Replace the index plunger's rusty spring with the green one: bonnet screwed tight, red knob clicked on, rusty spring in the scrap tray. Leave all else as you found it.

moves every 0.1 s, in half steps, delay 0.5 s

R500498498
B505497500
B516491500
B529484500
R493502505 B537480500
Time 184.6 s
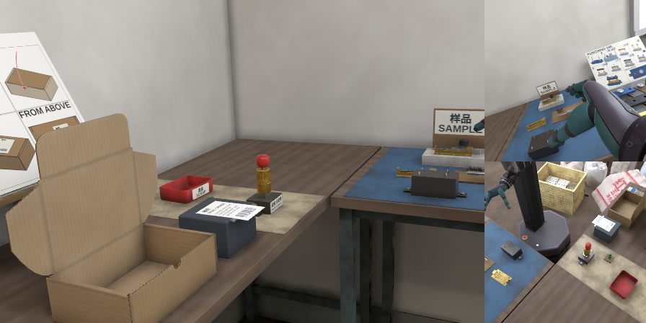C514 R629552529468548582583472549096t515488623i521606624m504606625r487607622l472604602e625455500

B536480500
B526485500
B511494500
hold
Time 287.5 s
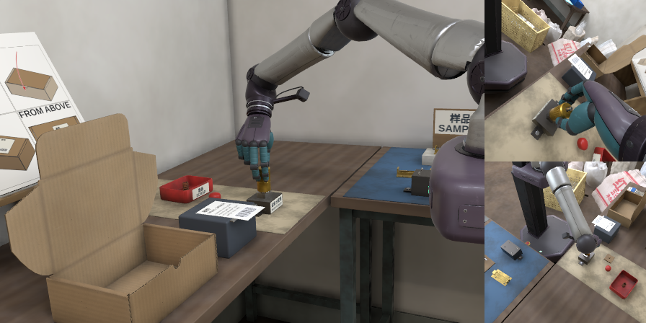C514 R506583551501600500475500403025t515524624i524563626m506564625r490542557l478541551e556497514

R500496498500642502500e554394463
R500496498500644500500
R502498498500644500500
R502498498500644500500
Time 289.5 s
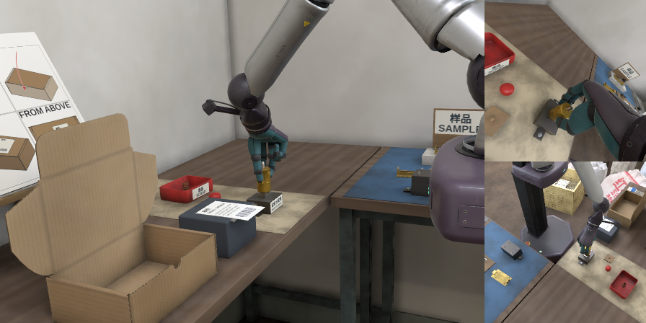C514 R507583552499600500564500577024t516524625i524563626m506564625r490543556l478542551e546469491

R497498495498502500500t499497500i500502500m500502500
R496498497500438500500t499496500i499503500m500504500
R498500498500390502500t499494500i499509499m500507500r500499502l500499501e519420465
R498498500500364502500t499498500m500508500r500497503l500499504
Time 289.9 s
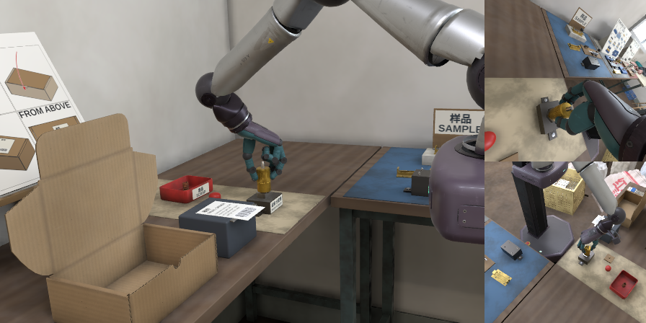C514 R507583552500600500599500514025t517524625i524565626m506564625r490543556l478542551e539484497

R500498500500354500500i500506499m500504500r500498506l500499503
R500496500500352500500t500502500i500500499r500499504l501499505
R498498498502352500500l500500503
R496498497500352502500t500501500i500498500r500500502l500500503
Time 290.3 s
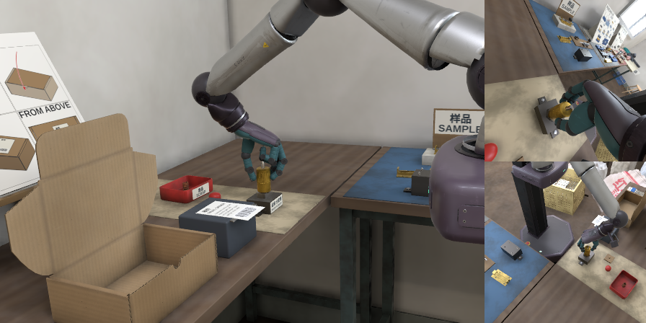C514 R506584551500600500593500536034t516520625i523570626m506569625r490543556l478541551e540481496

R497498495500352502500r500500502l500500502
R499498494500354500500r500500502
R502500490500354500500r500500502
R504500491498354500500r500500502l501500501
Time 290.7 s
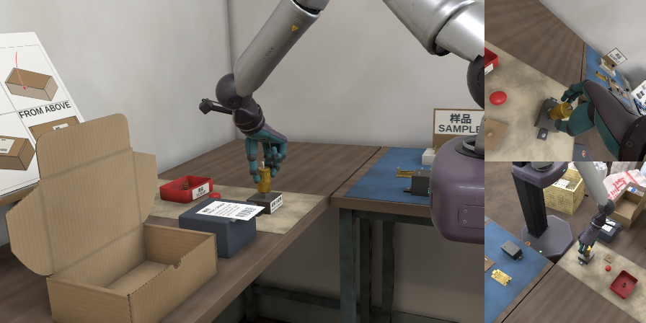C514 R506583552500600500530500595038t515521625i523573625m506573625r490540562l478540557e548467491

R506500491498352500500r500500502
R505500493498352500500t499501499l500499501
R505498495500352502500l500499501
R507498495500352502500
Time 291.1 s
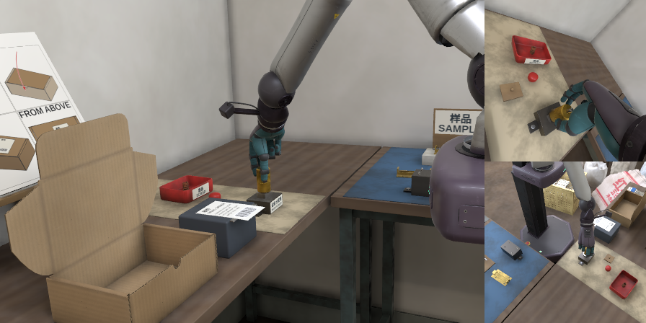C514 R505583552500600501452499588037t516521625i523573625m506573625r490540564l478540558e558461492

R509498498500352502500e501576557
R511500498500352500500t498503500e480588553
R509500498498352500500t498504500e461600548
R509500496498350500500t498505500
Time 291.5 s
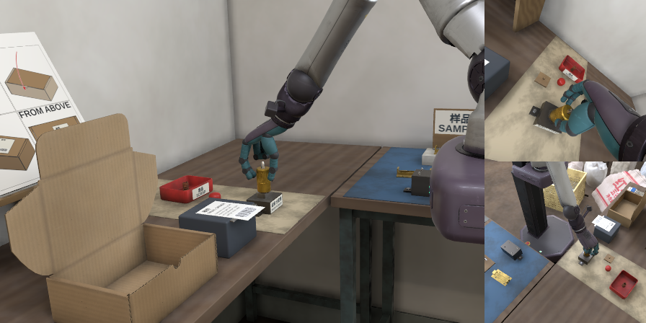C514 R505583551500600500403500525039t516519624i523573625m506573625r490540566l478539560e569465501

R509500498498358500500t499501500i500495500m500495500
R509500498498372498500t499500500
R509498498498400498500t500499500i500495500m500495500
R507498495498436498500i500495500m500495500
